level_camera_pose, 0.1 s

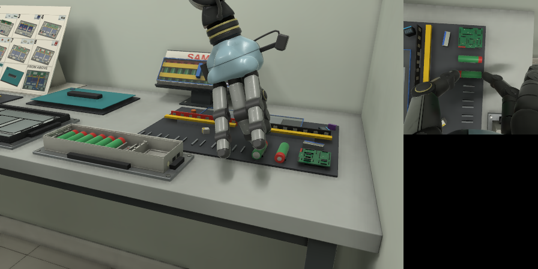R 113 214 621, 38 91 -14, -36 0 -93, 49, tips 0 -37 176, 30 123 159, 0 36 178, -30 123 158. Base. Camera 269, 1 34 94, 100 -2 0
R528554405538591486464500407049t500500500i500500500m500500500r500500500 B500500500

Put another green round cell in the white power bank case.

R528555406537592485464499407050i500502498r500502499
